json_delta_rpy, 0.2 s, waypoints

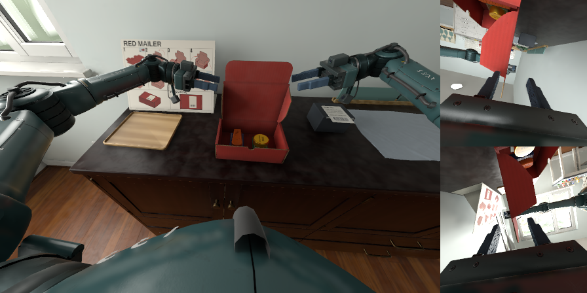R 590 -157 217, -8 96 -28, -100 -7 3, 56. L 596 103 195, 5 -98 -17, 100 5 -1, 56. Base. Head 9 46. Camera 109 12 400, 69 10 -72, 15 -99 0

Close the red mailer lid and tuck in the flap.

{"right": {"position": {"x": 0.5, "y": 8.1, "z": 46.8}, "rotation": {"roll": -11.7, "pitch": 0.0, "yaw": 0.1}, "grip": 0.52}, "left": {"position": {"x": 21.2, "y": -2.9, "z": 31.9}, "rotation": {"roll": 5.4, "pitch": 0.9, "yaw": -0.2}, "grip": 0.49}, "base": {"forward": -0.1, "left": -0.1, "turn_left": 0.0}, "head": {"pan": 0.2, "tilt": -0.1}}
